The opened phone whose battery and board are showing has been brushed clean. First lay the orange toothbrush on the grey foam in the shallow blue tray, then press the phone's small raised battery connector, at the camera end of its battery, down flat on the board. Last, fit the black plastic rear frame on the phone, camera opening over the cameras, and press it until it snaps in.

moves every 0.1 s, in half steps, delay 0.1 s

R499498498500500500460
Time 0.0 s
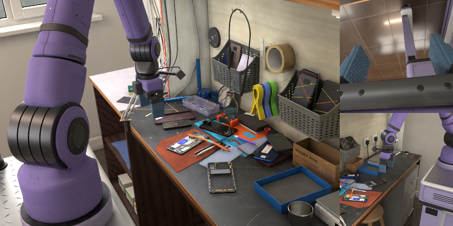C525 R476633549501600500540500408094e458494498

R508506509500508500460
R520518525500520500460
R534534542500534500469
R547546557500548500500
R555554566500554500500
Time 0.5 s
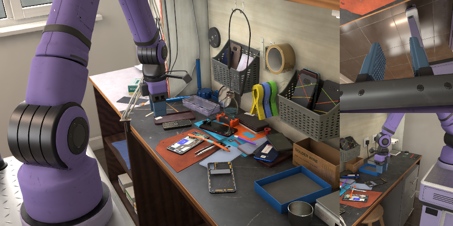C525 R484641558500600500516500401040e461502508

R558554567500554500500
R559554568502556499500
R555552566502554499500
R556554568500554500500
R556552565501554502500
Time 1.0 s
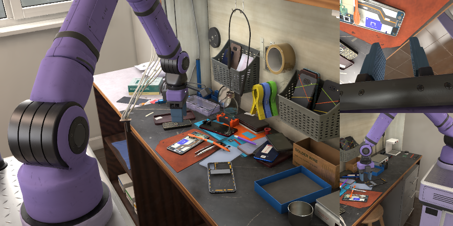C525 R500656577500600499465499406040e465522525

R551546559503548500500
R545540551502542499500
R532530539502532499500
R519518523502520499500
R512508511502510499500
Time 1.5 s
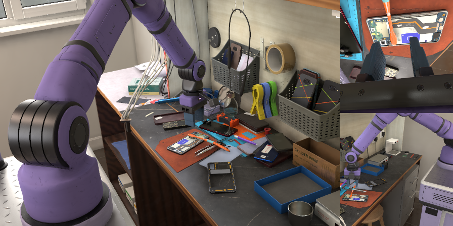C525 R511666589500600500435500424040e468538534

R504502505500504500500
R500498500
hold
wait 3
R499496496
hold
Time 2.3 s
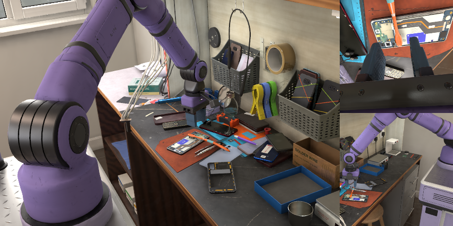C525 R512667590500600500434500425040e468539535

hold
R500498497
R511508488
R523520478
R533532470
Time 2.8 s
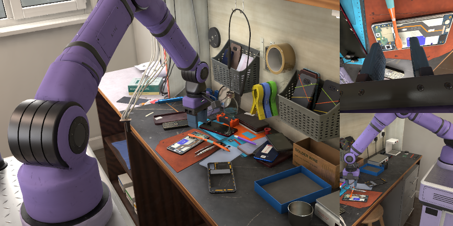C525 R514669587500600500434500425040e470540534

R537536467
R533532470502500499500
R523528478
R511528485
R506526492
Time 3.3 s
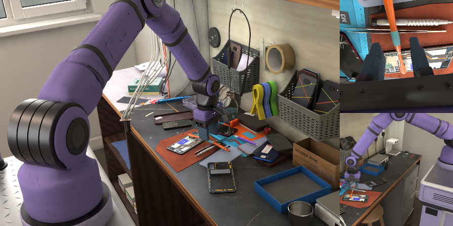C525 R522679581500600500434500425040e478546534

R502522496
R500518497
R497508500
hold
R499498498
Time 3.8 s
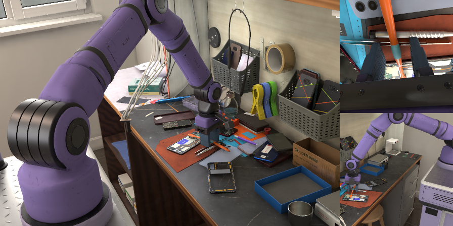C525 R522683580500600500434500425040e479549535

hold
R499498498500500500460
hold
hold
hold
hold
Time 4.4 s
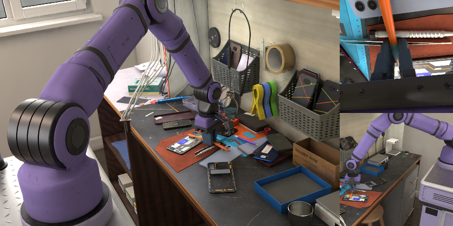C525 R522683580500600500434500425011e479549535

hold
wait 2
R499472498
R502446496
R510430484500498500500
R519432463500496500500
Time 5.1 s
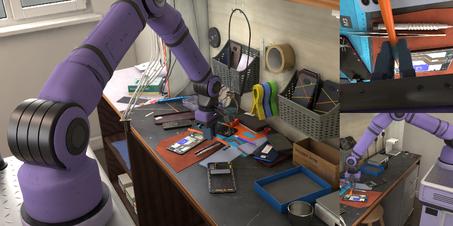C525 R523674579500600500434500425011e478541532

R537450438500488500500
R551474417500482500500
R558490403500480500500
R556494405500482500500
R559494402499482498500
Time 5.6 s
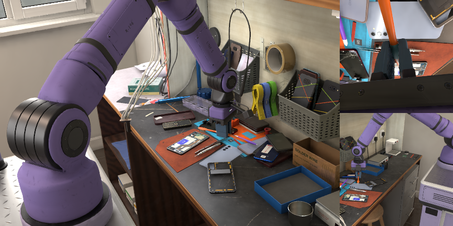C525 R536667557500600500446500416011e490530519

R556494407499482498500
R556496405500482500500
R556496405500482500500
R558494403500482500500
R556494405499482498500
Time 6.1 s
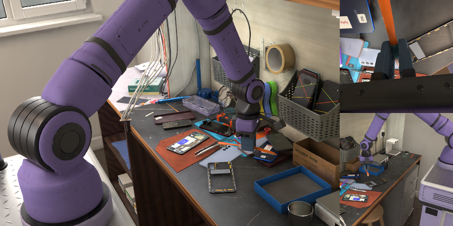C525 R552666531501600500462500408011e506526502

R556494405499482498500
R553496410500482500500
R549496421500486500500
R537496438502488499500
R526496456500492497500
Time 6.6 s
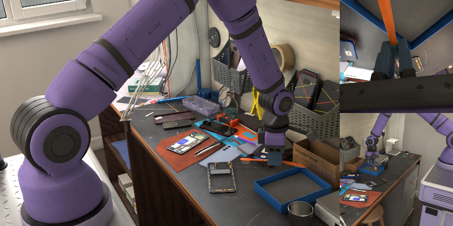C525 R565665508501600500477500403011e517524486

R516496472499496498500
R505498488e510502484
R501498494500498500500e508502488
hold
hold
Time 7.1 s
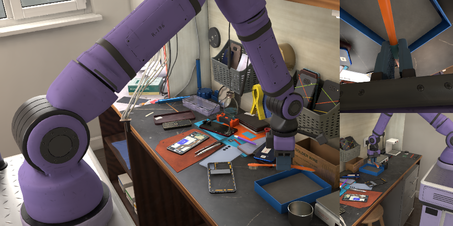C525 R567665504502600500479500402011e519524483

hold
hold
R498498501
hold
R498498501
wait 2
R515512496
R531528493
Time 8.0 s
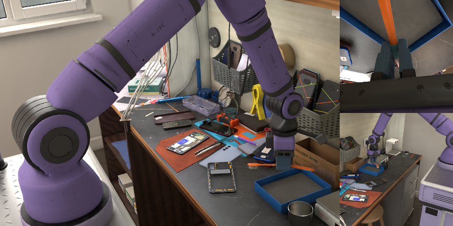C525 R569666504502600500479500402011e520526483

R535540492
R532544492
R519544495
R506540498
R500530500
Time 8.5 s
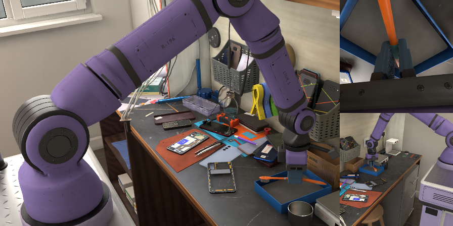C525 R575678503501600500479500402011e527537483

R497520500
R497508500
hold
hold
R500498500500500500517
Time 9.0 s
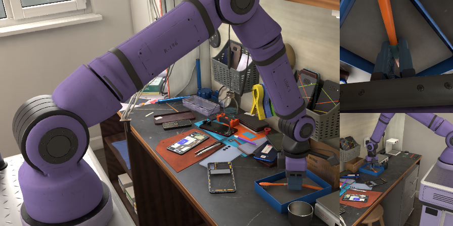C525 R575681503502600500479500402011e528539483

hold
hold
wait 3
R497474500
R494450502500498500500
R483438517500494500500
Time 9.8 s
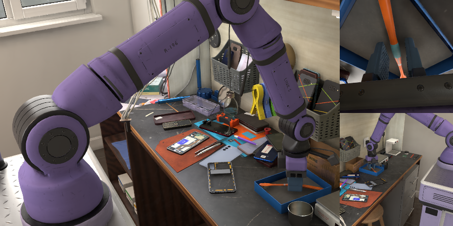C525 R575678503502600500479500402028e526535483

R467442532500488500500
R448464556500480500500
R433488573500474500500
R428502580498472501500
R427502581498472501500
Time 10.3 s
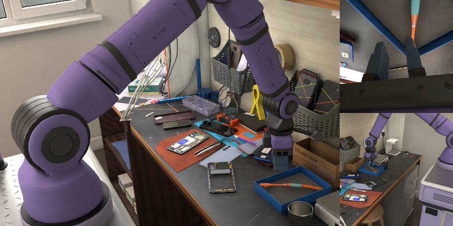C525 R563669517502600500496500400028e517528491

R427502581500472500500
R426504579500470500472
R427504578500472500500
R426504579500472500500
R428502580500472500500
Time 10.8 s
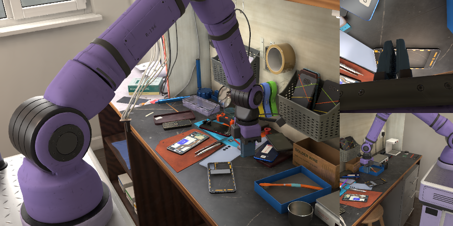C525 R544670539501600500523499403000e505529505

R428502580500472500500
R427504578500470500500
R426504579500470500500
R426502579500472500500
R429502577500472500500
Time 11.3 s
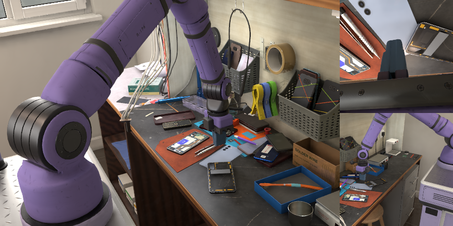C525 R524672562501600499549499413000e493532518

R430504576500472500500
R430504573500474500500
R443502563500478500500
R454500551500482500500
R468500534500488500500
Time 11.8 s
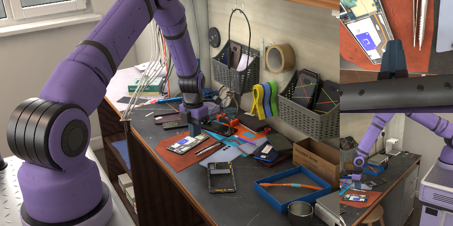C525 R507673582501600499568498427000e484538527

R478498521502492499500
R489498509
hold
hold
hold
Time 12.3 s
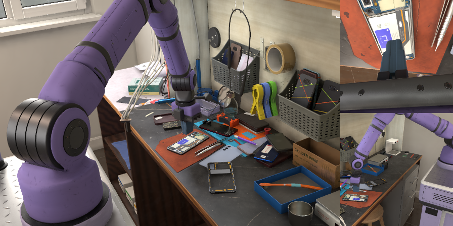C525 R503674586502600500572498430000e481538529

hold
hold
R502498496
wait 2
R499496498
hold
R500500500
R499510511
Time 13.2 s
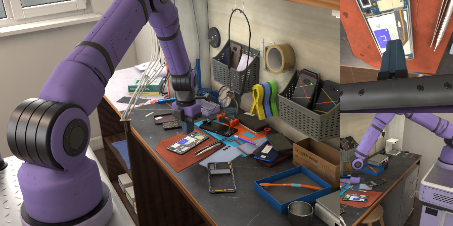C525 R504673586502600500572498430000e482539528

R498520523
R499526530500498503500
R500528531
R503524523
R503518516
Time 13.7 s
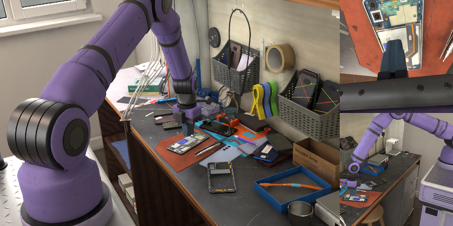C525 R504680592500600499572499431000e483548532

R506514511
R506512508
R505510503
R503508500
hold
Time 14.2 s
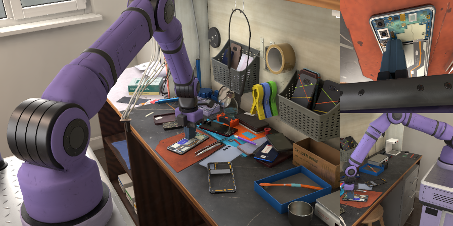C525 R505684595500600499572499431000e484552534

hold
R500480500
R501456494500500500540
R506440472502494499540
R514442445500486500540
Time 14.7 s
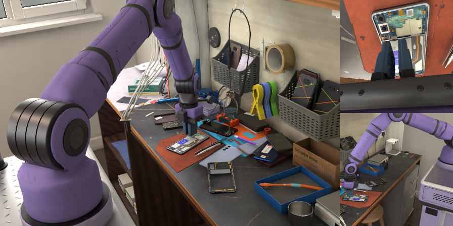C525 R506677593501600500574499432031e484545531

R523462418500478500540
R529488403500472500540
R530500395500470500523e552466447
R528502396500470500500
R528500396500472500500
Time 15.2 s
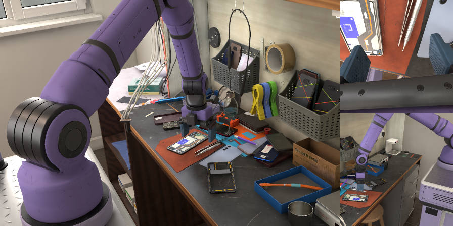C525 R513673567501600500588499453094e494532517

R528500396500472500500
R530502395500472500500
R528502396498472501500
R528502399498472501500
R528502405500474500500
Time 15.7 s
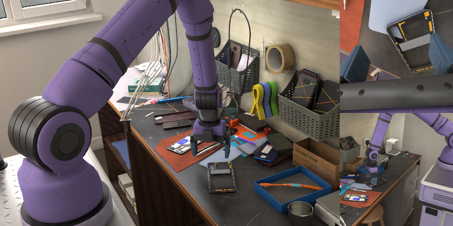C525 R521673539500600500598500479094e506526503

R522502417500478500500
R518500434500482500500
R512498454500486500500
R509498470500492500500
R501498486
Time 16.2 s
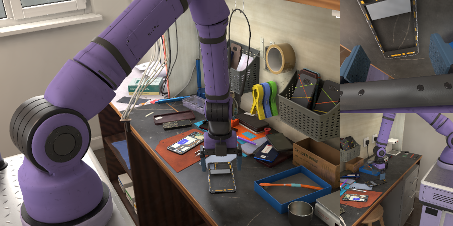C525 R526674523500600501600500494094e512524494

R501498494
hold
hold
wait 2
R497500503
hold
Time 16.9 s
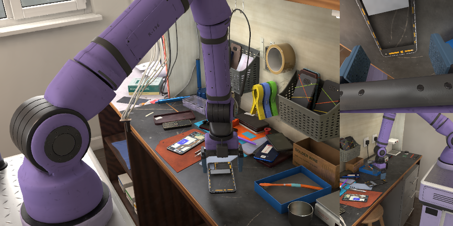C525 R526674522500600501600500494094e512524493

hold
hold
R497510513500498500500
R496524524503498500500
R496530527503498500500
R498530523503498500500
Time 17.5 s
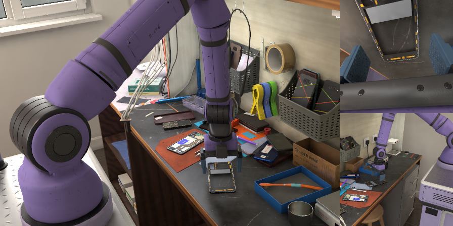C525 R525678526499600502600501495094e513529497

R497528515
R498524507502500499500
R500518503
R498516501
R497508500
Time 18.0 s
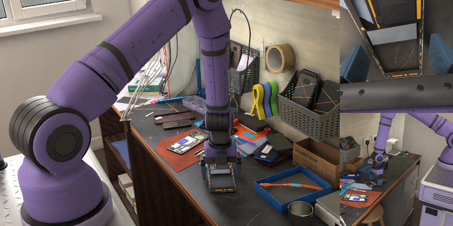C525 R525685529500600503600500496094e514535501

hold
R499498498
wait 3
R500498500500500500460
R500498500500500500460
R497498500500500500460
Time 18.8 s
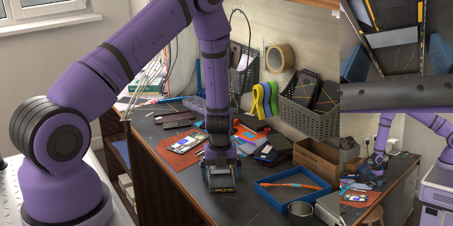C525 R525686529500600503600500496080e514535501

R497498500500500500490
R499498498500500500490
R499498498500500500490
hold
hold
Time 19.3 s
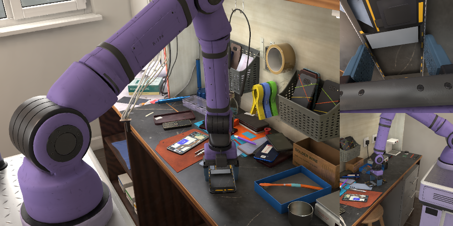C525 R525686529500600503600501496078e514535501

hold
hold
R499478498
R497456503
R492444519500506500500
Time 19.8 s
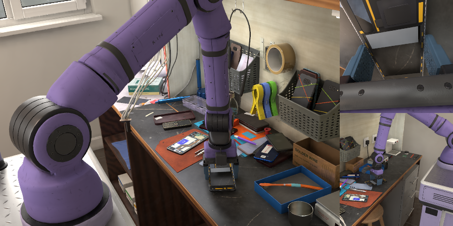C525 R525681529500600503600500496078e513531499

R483446540500514500500
R473464564498522501500
R465484583498530501500
R463496593498534501500
R463498593498534501500
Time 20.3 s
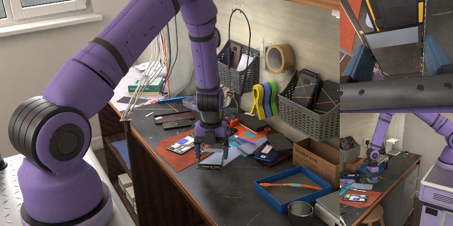C525 R518674548499600502596501473078e503528507

R463498593501532502500
R463498593501532502500
R463496593498534501500
R463496590498532501500
R467500582500530500500
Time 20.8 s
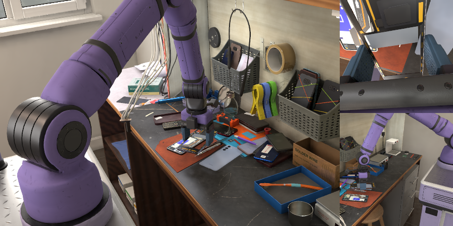C525 R509674574498600501583502445078e491535521

R472502573500530500500
R476508559501522502500
R482514541501512502500
R491518520500506500500
R497518505
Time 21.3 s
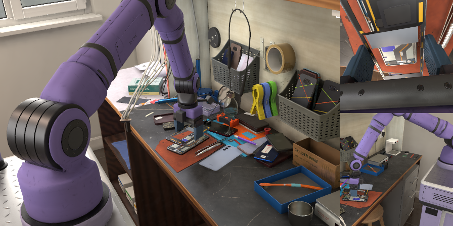C525 R504677588498600501572502431078e485543529

R499510498
hold
hold
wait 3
R500496497
hold
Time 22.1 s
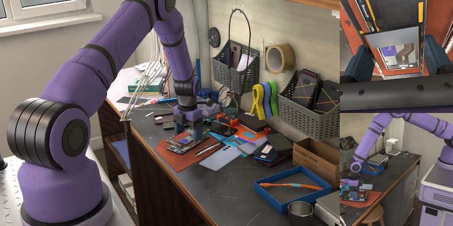C525 R504679588498600501572502431078e485544529

R500498497
hold
hold
R499508498
R499518498
R499522498
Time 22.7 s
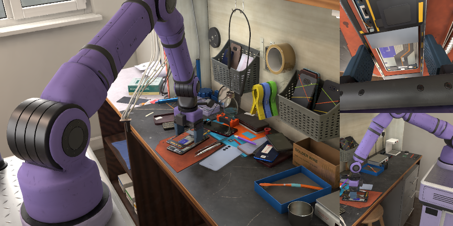C525 R504681588498600501572502431078e486546530

R500518500
R499514498
R499508498
R496502498
R493502498
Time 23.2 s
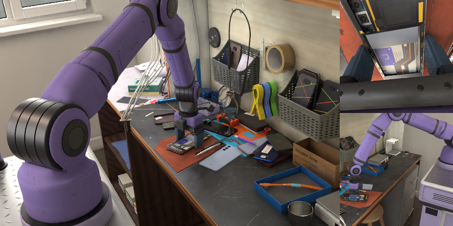C525 R504684588498600501572502431078e486548531

hold
R493504498
R496500498497500497500
R497500497496500495500
R499502498
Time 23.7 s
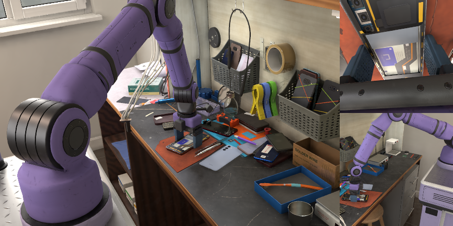C525 R503685588500600500572500431078e483548532

R499506498
R499508498
R499510498500500500500
R499512498
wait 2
R499506498
R499500498
R499494498
R499490498
R499490498
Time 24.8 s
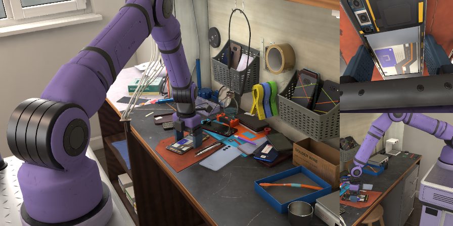C525 R503685588501600500572500431078e483548532

hold
hold
R500500500
R500504500
hold
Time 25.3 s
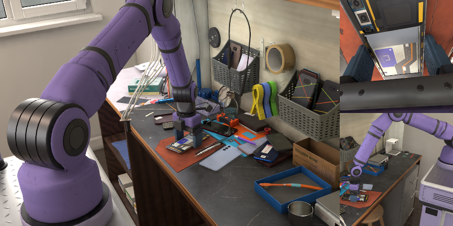C525 R503685588501600500572500431078e483549533

hold
hold
R500498497500500500514
hold
hold
hold
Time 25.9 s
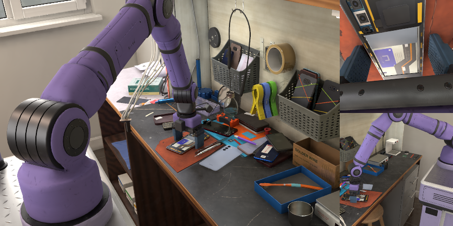C525 R503685588501600500572500431092e483549533

R497490500
R499470498
R496450495
R493432485
R488424473
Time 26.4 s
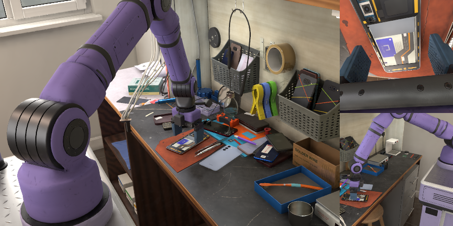C525 R502676587501600500572500431092e482540530

R481424458e494426461
R478436451
R480448454
R484458464
R490472475
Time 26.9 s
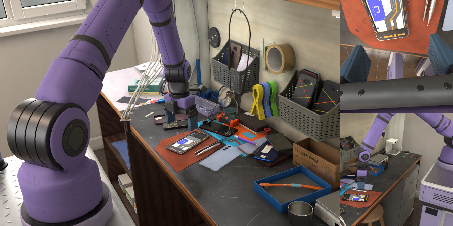C525 R498660576501600501572500431092e479523520

R494482484
hold
hold
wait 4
R497498500
hold
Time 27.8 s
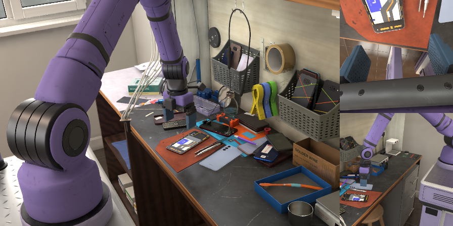C525 R497658574501600500572500431092e478521519

hold
hold
hold
hold
hold
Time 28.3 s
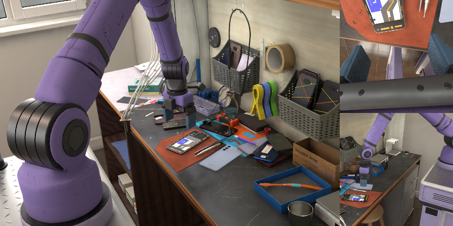C525 R497658574501600500572500431092e478521519

hold
hold
hold
hold
hold
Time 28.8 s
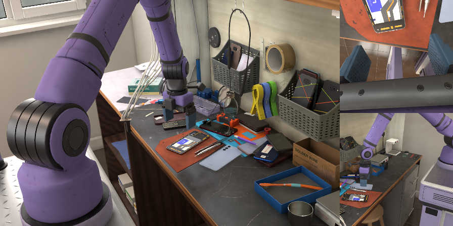C525 R497658574501600500572500431092e478521519

done
